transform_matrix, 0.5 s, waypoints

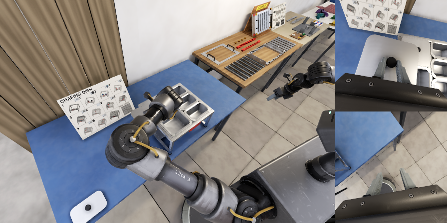R 437 -440 302, 30 -5 -95, -17 -98 0, 48. L 599 336 327, 57 11 -82, 19 -98 0, 27. Base. Camera 119 509 987, 54 -31 -78, -42 -90 7
right matrix: 0.938 -0.173 0.300 0.437 -0.165 -0.985 -0.051 -0.440 0.304 -0.001 -0.953 0.302; gripper: 0.048
left matrix: 0.802 0.186 0.567 0.599 0.152 -0.983 0.107 0.336 0.577 0.001 -0.817 0.327; gripper: 0.027
base: 0.000 0.000 0.000

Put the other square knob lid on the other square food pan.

right matrix: 0.938 -0.173 0.300 0.436 -0.165 -0.985 -0.051 -0.440 0.304 -0.001 -0.953 0.303
left matrix: 0.790 0.254 0.558 0.535 0.206 -0.967 0.149 0.223 0.577 -0.003 -0.816 0.261; gripper: 0.013
